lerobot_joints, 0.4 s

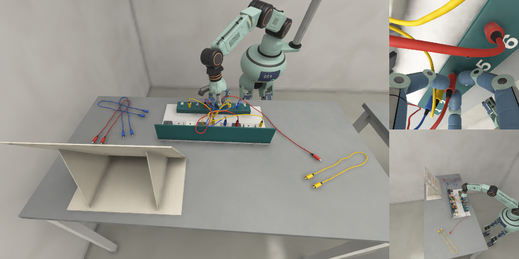R joints 49 55 51 20 75 133, 449 -449 62, 9 22 -97, -99 15 -6, 14, tips 0 -15 132, 14 8 141, -12 8 131. Torso joints 255. Base. Camera 1170 -647 688, -67 5 -74, 10 99 -2
{"j1.pos": 48.7, "j2.pos": 54.7, "j3.pos": 51.1, "j4.pos": 19.6, "j5.pos": 75.3, "j6.pos": 133.3, "grip.pos": 10, "thumb_x.pos": 0.0, "thumb_y.pos": -15.1, "thumb_z.pos": 131.8, "index_x.pos": 14.0, "index_y.pos": 7.8, "index_z.pos": 141.1, "middle_x.pos": -11.8, "middle_y.pos": 8.3, "middle_z.pos": 131.5, "t1.pos": 255.0, "forward.pos": 0.0, "left.pos": 0.0, "turn_left.pos": 0.0}

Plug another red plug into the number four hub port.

{"j1.pos": 47.9, "j2.pos": 55.4, "j3.pos": 50.4, "j4.pos": 17.7, "j5.pos": 75.3, "j6.pos": 134.8, "grip.pos": 0, "thumb_x.pos": 0.0, "thumb_y.pos": -10.6, "thumb_z.pos": 129.2, "index_x.pos": 14.3, "index_y.pos": 7.8, "index_z.pos": 141.2, "middle_x.pos": -7.1, "middle_y.pos": 2.3, "middle_z.pos": 127.1, "t1.pos": 254.9, "forward.pos": 0.0, "left.pos": 0.0, "turn_left.pos": 0.0}
